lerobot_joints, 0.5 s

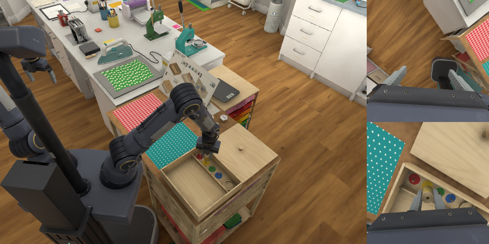R joints 60 29 3 107 -23 29 -28, 277 -518 67, 0 0 -100, -18 -98 0, 27. L joints 5 14 -3 87 -20 77 -3, 461 351 333, 0 0 -100, 0 -100 0, 110. Torso joints 576. Base. Camera -479 -494 1156, 66 9 -74, 12 -99 0
{"right_j1.pos": 59.6, "right_j2.pos": 28.6, "right_j3.pos": 2.7, "right_j4.pos": 106.9, "right_j5.pos": -23.4, "right_j6.pos": 29.4, "right_j7.pos": -28.3, "right_grip.pos": 24, "left_j1.pos": 4.9, "left_j2.pos": 14.2, "left_j3.pos": -2.7, "left_j4.pos": 86.7, "left_j5.pos": -20.2, "left_j6.pos": 76.5, "left_j7.pos": -3.3, "left_grip.pos": 100, "t1.pos": 576.0, "forward.pos": 0.0, "left.pos": 0.0, "turn_left.pos": 0.0}

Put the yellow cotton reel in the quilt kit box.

{"right_j1.pos": 59.2, "right_j2.pos": 29.5, "right_j3.pos": 2.3, "right_j4.pos": 107.1, "right_j5.pos": -23.8, "right_j6.pos": 28.4, "right_j7.pos": -27.6, "right_grip.pos": 0, "left_j1.pos": 4.9, "left_j2.pos": 14.2, "left_j3.pos": -2.7, "left_j4.pos": 86.7, "left_j5.pos": -20.2, "left_j6.pos": 76.6, "left_j7.pos": -3.3, "left_grip.pos": 100, "t1.pos": 576.0, "forward.pos": 0.3, "left.pos": 0.0, "turn_left.pos": 0.0}
